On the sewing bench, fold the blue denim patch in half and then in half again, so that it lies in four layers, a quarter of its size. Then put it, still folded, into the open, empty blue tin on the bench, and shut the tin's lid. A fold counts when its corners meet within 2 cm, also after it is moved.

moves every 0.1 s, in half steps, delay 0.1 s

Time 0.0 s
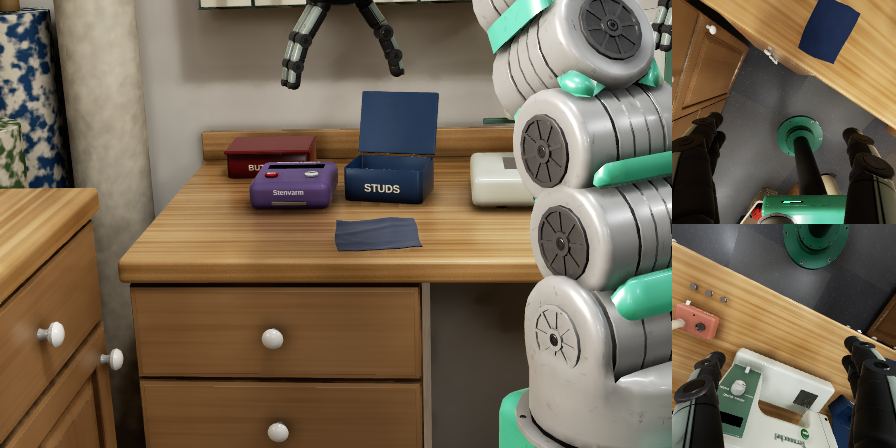C517 R626552628500600500407500463126t500425646i512574647m488574647e640463569 L500556600500600500593500537126t500575645i512426647m488426647e525475543

hold
R484506500500508500500t500506500i500494500m500494500 L492498481500496500500
R458516505500518500500t500512500i500489500m500489500 L478498448500488500500
R430528508500530498500t500511500i500489500m500489500 L462498414500480500500
R409538511500540498500t500509499i500490499m500490499 L451496389500474500500
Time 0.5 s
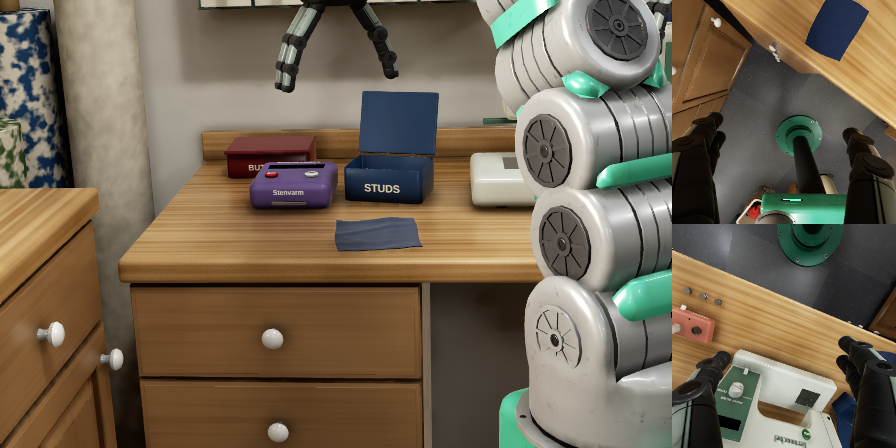C517 R621555628500600500404500471114t500434646i512565647m488565647e636464570 L497555593500600500590500543126t500575645i512426647m488426647e524473539

R397544512500546500500t500507500i500489500m500489500 L445496372498470500500
R395544512500546500500t500506500i500489500m500489500 L444494370500468500500
R393544513500546500500t500506500i500488500m500488500 L444496370500468500500
R393544513500546500500t500506500i500489500m500489500 L442496368498470500500
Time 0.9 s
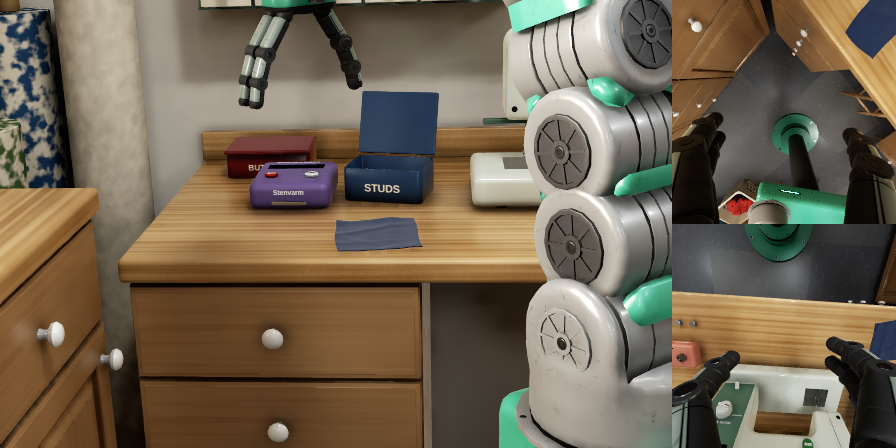C517 R597564630502600499400502507090t500444646i512550647m488550647e616472576 L485555563500600501577499563126t500575645i512426647m488426647e520464514

R395546512500548500500t500507500i500489500m500489500 L442494370498470500500
R395544512500548500500t500508500i500488500m500488500 L442496370498470500500
R395542512500546500500t500509500i500488500m500488500 L442494370498468500500
R395546512500546500500t500509500i500488500m500488500 L442496368496468498500
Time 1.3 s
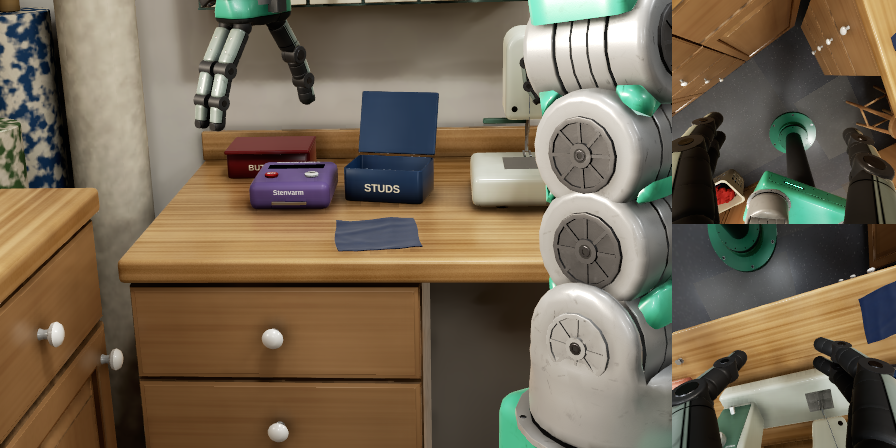C517 R577573632502600497407503536070t500451646i512539647m488539647e604480580 L475554539500600501564499577126t500575645i512426647m488426647e517461499

R393544515502546502500t500509500i500489500m500489500 L442498370498470498500
R395546514500548502500t500509500i500495500m500495500 L440496370498470500500
R395542514502548502500t500512500i500496500m500496500 L442494370498468500500
R395546514500548500500t500512500 L442496370498468500500e475500422
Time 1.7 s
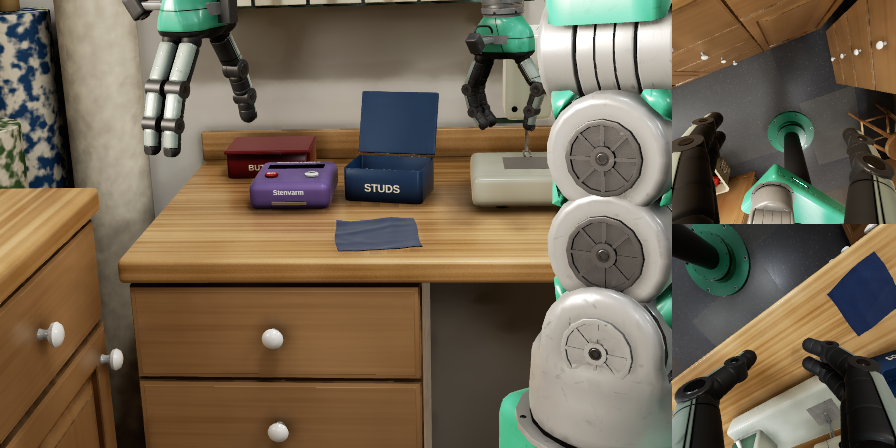C517 R555582634502600496424504565049t500462646i512528647m488528647e591492587 L464553511500600501545499589126t500575645i512426647m488426647e513460481

R399542512500546500500t500503499i500495499m500495499 L450496385498474500500e476502432
R405540513500542500500t500510497i500490497m500490497 L461498412496480500500e482502452
R409538513500540502500t500503500i500500499m500500499 L475500441496486500500
R411536513500540502500i500503501m500503501e441572529 L487500471
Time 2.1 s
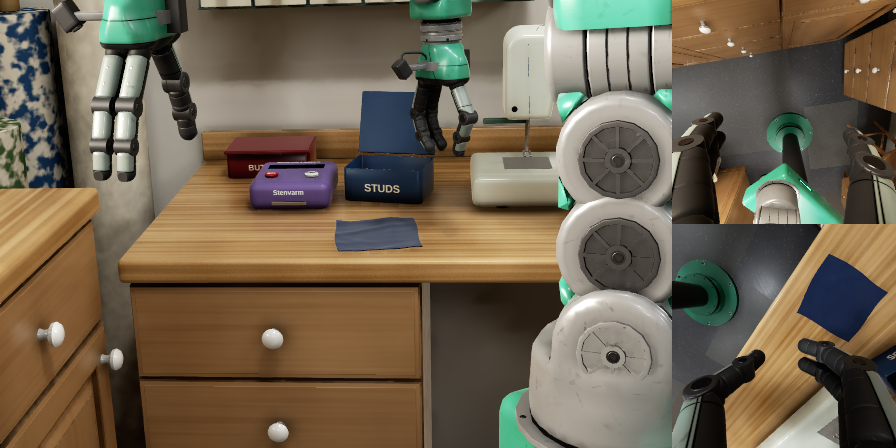C517 R534590636502600495448505585031t500473644i512521645m488521645e579507596 L455553490500600501529499596126t500575645i512426647m488426647e509460466

R413536512502538502500e429570516
R427550511500538500500e433580512
R437560513500540500500e439590511
R451564512500540500500e446586504
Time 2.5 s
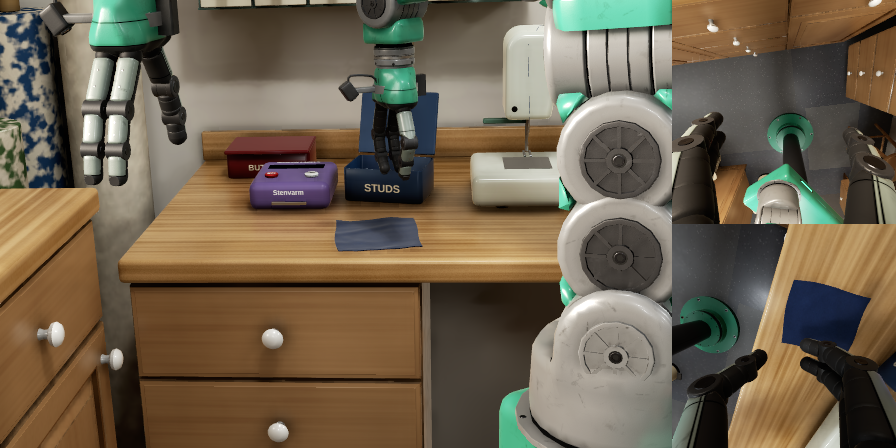C517 R516601639501600494478506597035t500473646i512526647m488526647e563530602 L454553488500600500527500596126t500575645i512426647m488426647e508460465

R469564510502534500500 L500500500
R487556510502524498500
R495526507
hold
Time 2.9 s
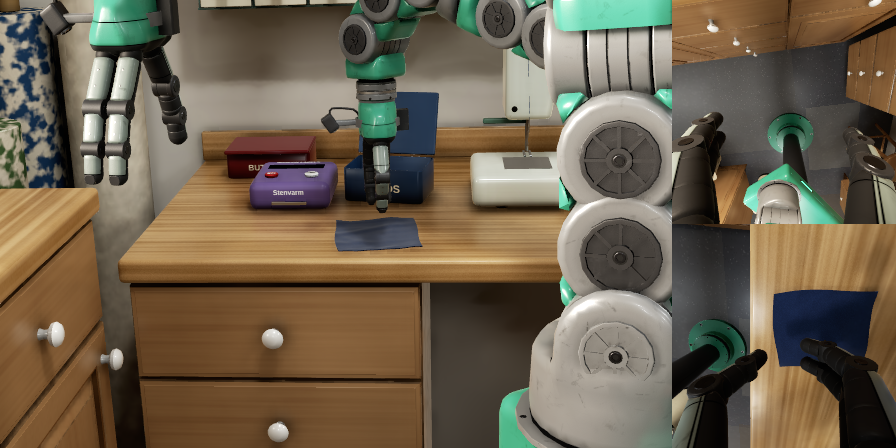C517 R512611640501600494496506600036t500473646i512526647m488526647e558540602 L454553488500600500527500596126t500575645i512426647m488426647e508460465

hold
hold
R500512496500502502500 L500500500
R497526492
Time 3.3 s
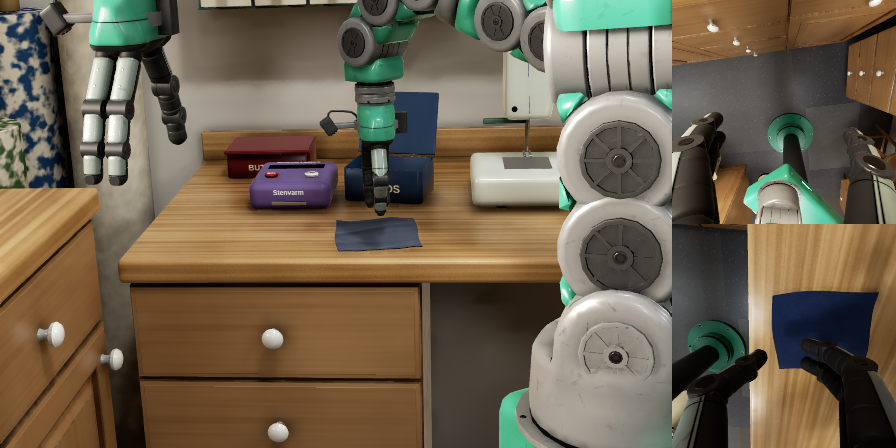C517 R512613640500600495496505600036t500473646i512526647m488526647e558540602 L454553488500600500527500596126t500575645i512426647m488426647e508460465

R499538488500502500500
R495544491
R497540492500502500500
R500532498
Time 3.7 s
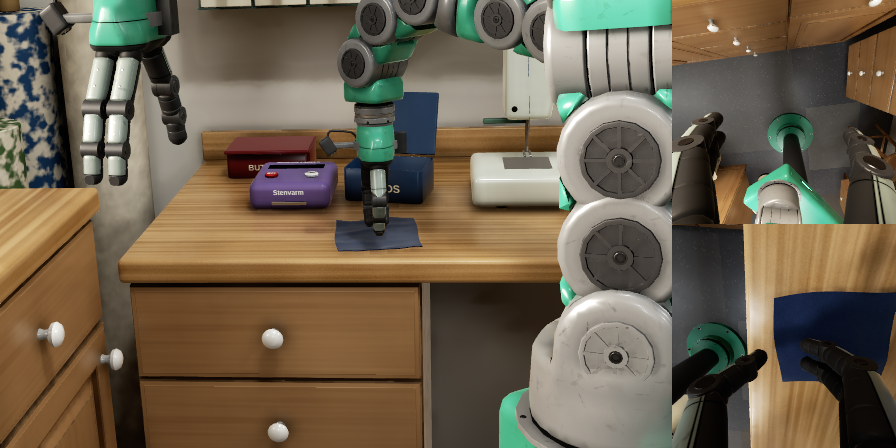C517 R511621638500600494498506600036t500473646i512526647m488526647e557540601 L454553488500600500527500596126t500575645i512426647m488426647e508460465

R500516500
hold
hold
hold
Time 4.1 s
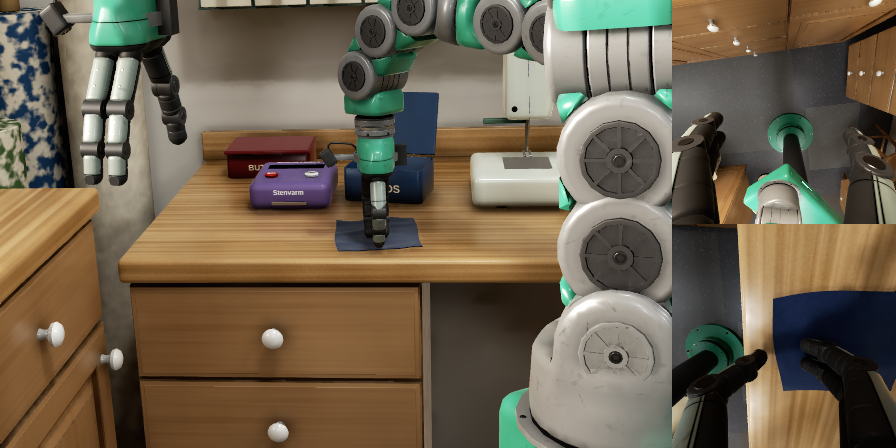C517 R511623638500600495498505600036t500473646i512526647m488526647e557541601 L454553488500600500527500596126t500575645i512426647m488426647e508460465

hold
R498504502
R498506502
R500508500
R500506500
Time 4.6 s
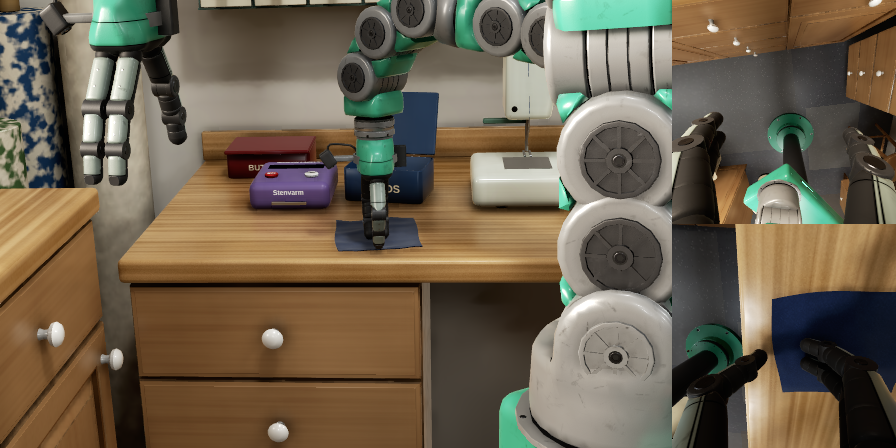C517 R511624638500600495498505600036t500473646i512526647m488526647e557542601 L454553488500600500527500596126t500575645i512426647m488426647e508460465

R500508500
R500508500
R500508500
R500500500
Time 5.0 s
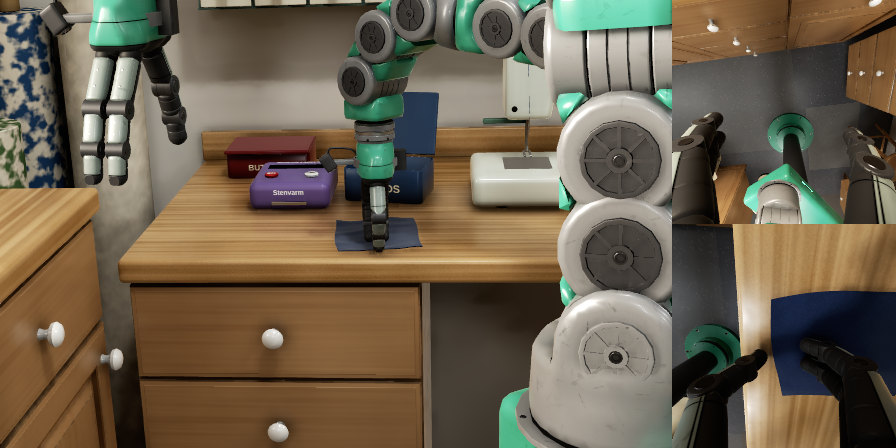C517 R511625639500600495498505600035t500473646i512525647m488525647e557542601 L454553488500600500527500596126t500575645i512426647m488426647e508460465

hold
hold
hold
hold
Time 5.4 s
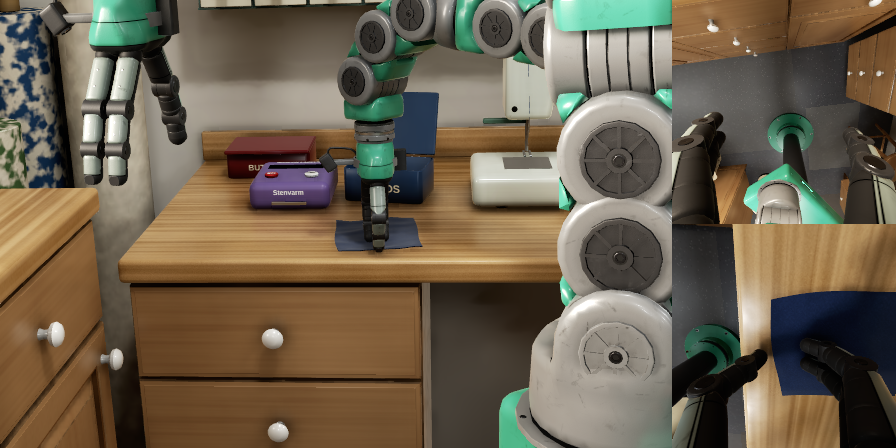C517 R511625638500600495498505600035t500473646i512526647m488526647e557542601 L454553488500600500527500596126t500575645i512426647m488426647e508460465

hold
R500502500
R502504500i500501500m500501500
R513504494
R527504487500502500500
R538504481500504500500
R546504477500506500500
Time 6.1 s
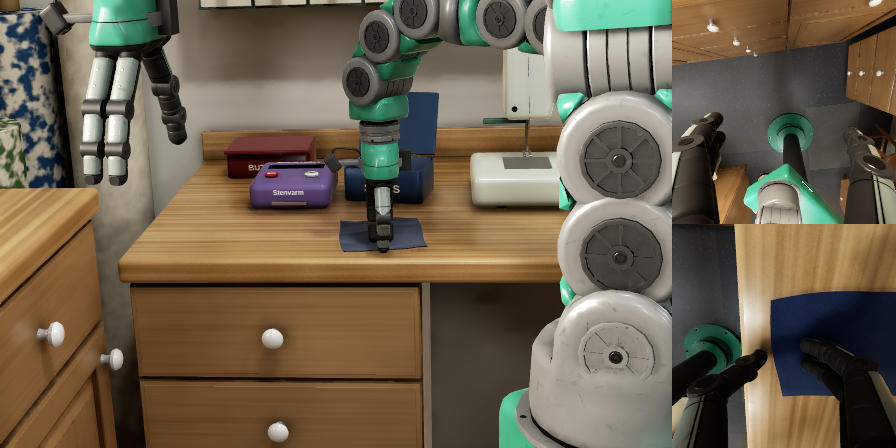C517 R513625638500600495498505600036t500473646i512526646m488526646e558538600 L454552488500600500527500596126t500575645i512426647m488426647e508460465

R551504474500506500500
R555504471498506498500
R559504469498506498500
R559504471498506500500
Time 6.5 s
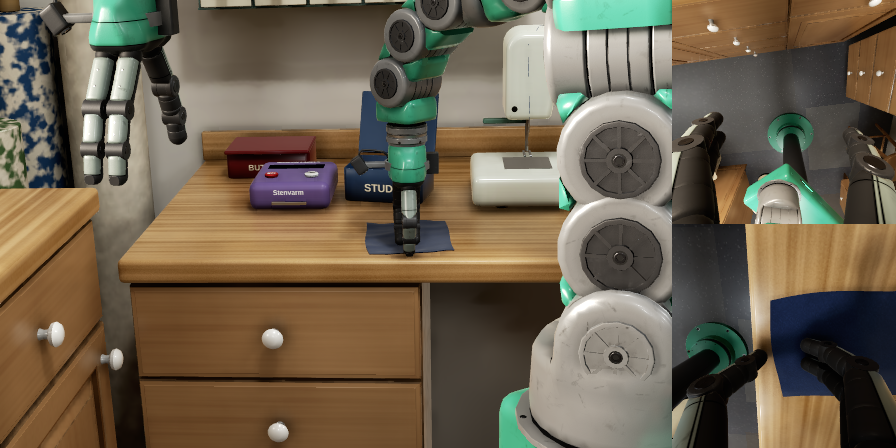C517 R525626632500600496503504600035t500473646i512525646m488526646e566524595 L454553488500600500527500596126t500575645i512426647m488426647e508460465

R559504471498506500500
R557504471498506498500
R553504474500506498500
R550504476498506498500
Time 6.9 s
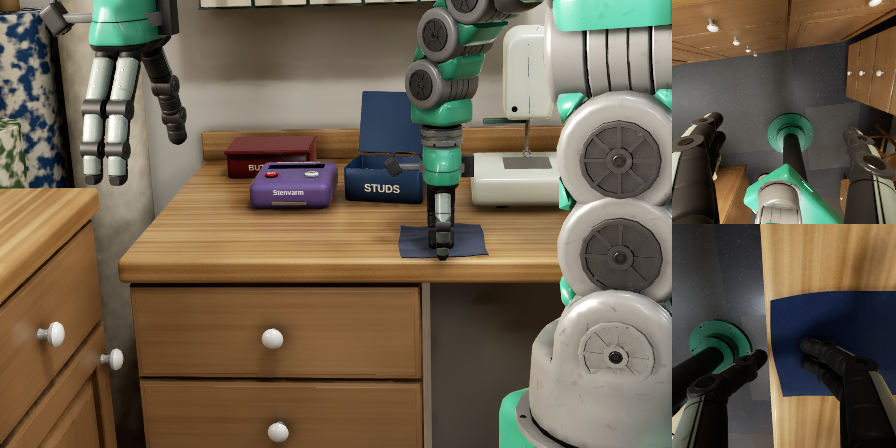C517 R537626626499600496507504600036t500473646i512526646m488526646e573516592 L454553488500600500527500596126t500575645i512426647m488426647e508460465

R542504481m500501501
R534504484498504498500
R521504491
hold
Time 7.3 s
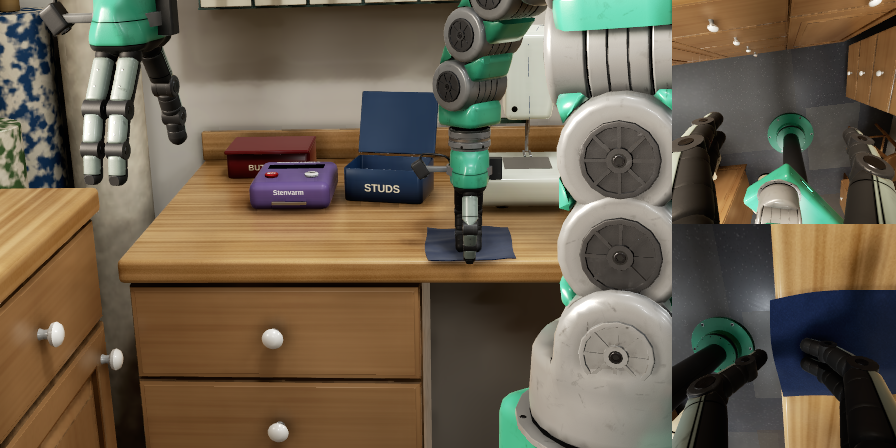C517 R545625622499600496510504599036t500473646i512526646m488526646e577513590 L454553488500600500527500596126t500575645i512426647m488426647e508460465

R502504500i500502501
hold
R500504498500500500500
R499510490512500499500
R498514482526500497500m500501501
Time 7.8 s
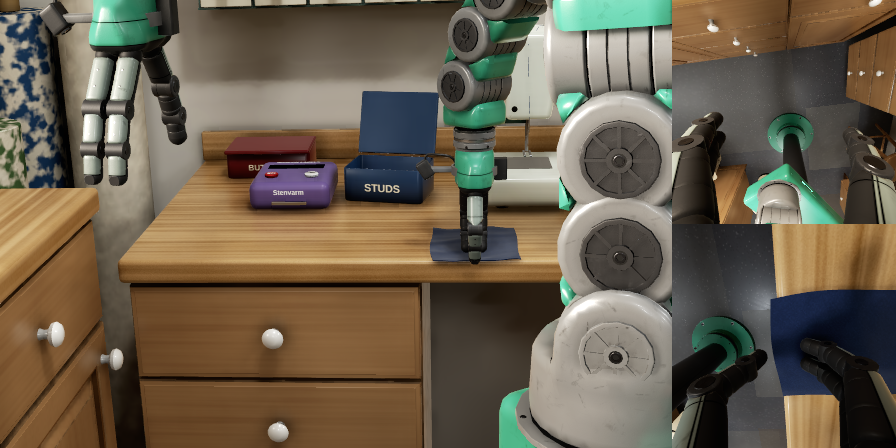C517 R546625622499600496510504599036t500473646i512526647m488526647e577513590 L454553488500600500527500596126t500575645i512426647m488426647e508460465

R497516478538500496500
R497520476544500495500
R495520476545500493500i500498500m500498500
R497520478547502492500m500496500
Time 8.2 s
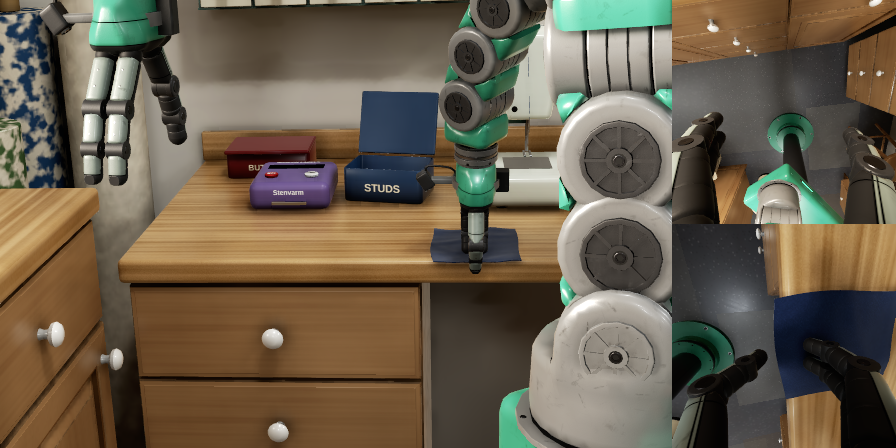C517 R546628618502597525510475596040t500473646i512530647m488531648e567513564 L454553488500600500527500596126t500575645i512426647m488426647e508460465

R496518484548502494500i500495500m500494500e444560364
R497516490546500495500i500494499m500494499e455572370
R495514495542498495500m500494499e466582385
R498512496536498496500i500495499e478580402
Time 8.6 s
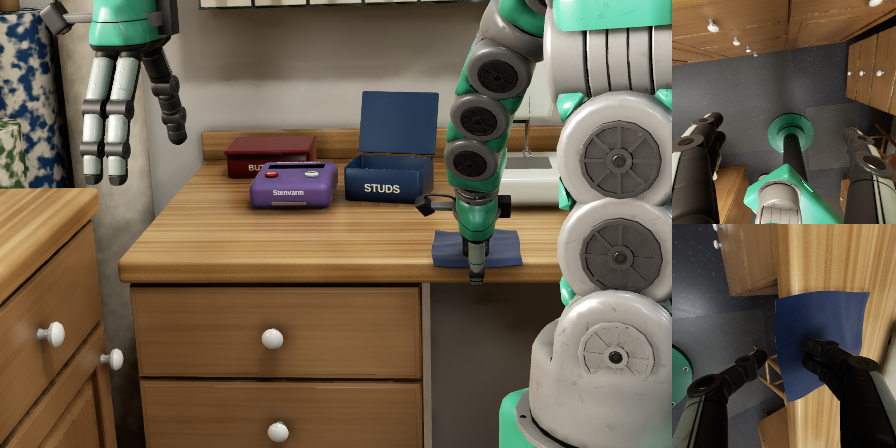C517 R546630616506585553509447584038t500473646i512528647m488528648e559522543 L454553488500600500527500596126t500575645i512426647m488426647e508460465

R498506496522500497500m500496499
R498498498t500503500i500496500m500495499
Rt500504499i500497499m500496499
R498498500t500502500i500498500m500498500
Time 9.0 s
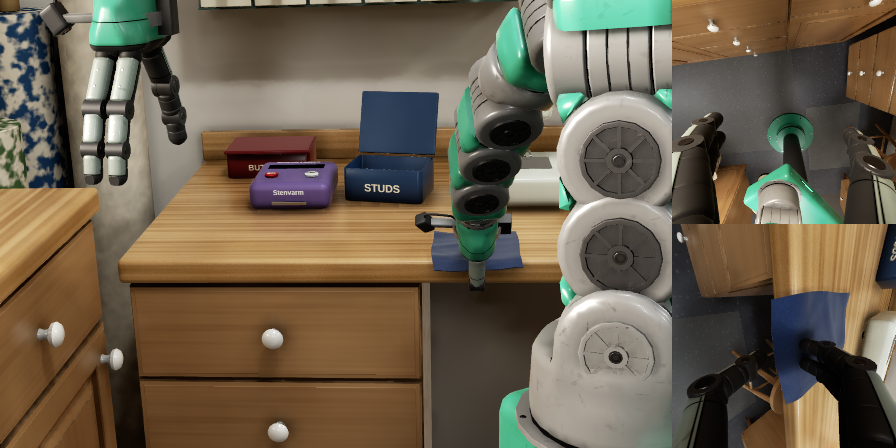C517 R545630617507575566508433574032t500474646i512523647m488523646e557532530 L454553488500600500527500596126t500575645i512426647m488426647e508460465

R498498502t500502500
R498496504t500504499i500497500m500497500
R500496504t500504500i500496500m500496500
R500496504i500498500m500498500
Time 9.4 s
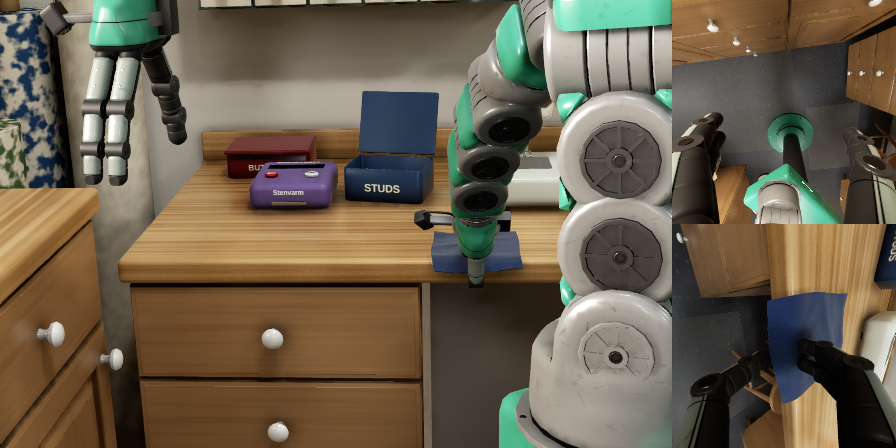C517 R545630617507575566508433574027t500477645i512522646m488522646e557532530 L454553488500600500527500596126t500575645i512426647m488426647e508460465

R500496504t500505499i500496499m500496499
R500494504t500509497i500493498m500494498
R500492504m500494498
R500492504t500503500i500497500m500497500
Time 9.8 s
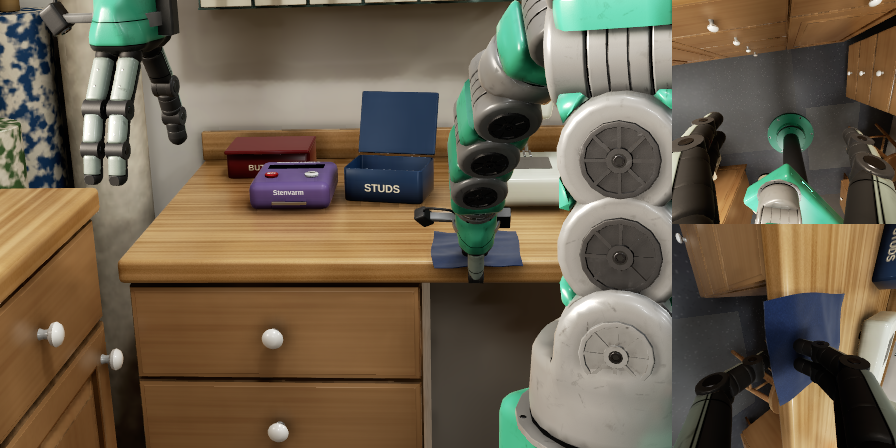C517 R545628618507575566508433574013t500485643i512515645m488516645e557531531 L454552488500600500527500596126t500575645i512426647m488426647e508460465

R500492504t500499503i500499502m500499502
R500492504t500499503i500499502m500499502
R500492504t500502501i500497501m500497501
R500492502t500505500i500495500m500495500
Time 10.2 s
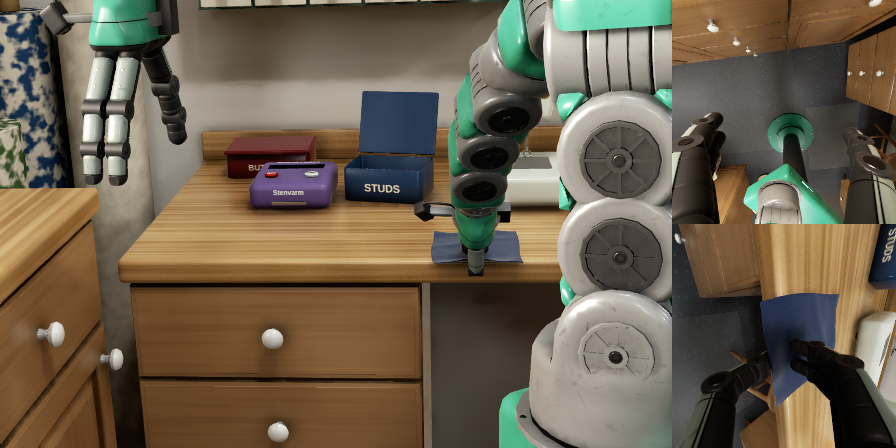C517 R545627619507575566508434574010t500486646i512513647m488514647e557529532 L454553488500600500527500596126t500575645i512426647m488426647e508460465

Rt500505500i500495500m500495500
Rt500505500i500495500m500495500
Rt500505500i500495500m500495500
Rt500505500i500494500m500495500
